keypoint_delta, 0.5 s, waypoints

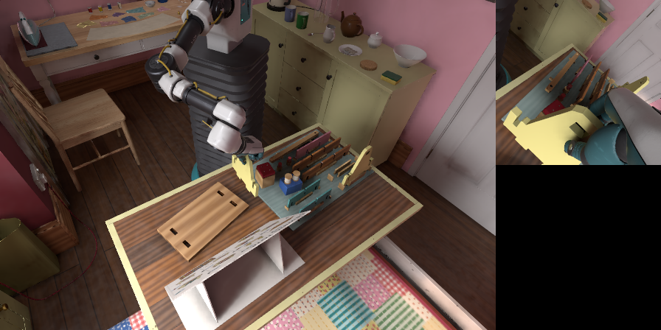R 16 744 697, 1 100 6, 72 -5 69, 5, tips 17 39 125, 20 61 126, 3 58 126, -10 40 66, -22 39 59. Base. Camera 966, 2 74 67, 100 -3 0

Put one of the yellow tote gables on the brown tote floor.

R438551478505501501489501501t502530486i500484494m501487493l500500500 B500500500
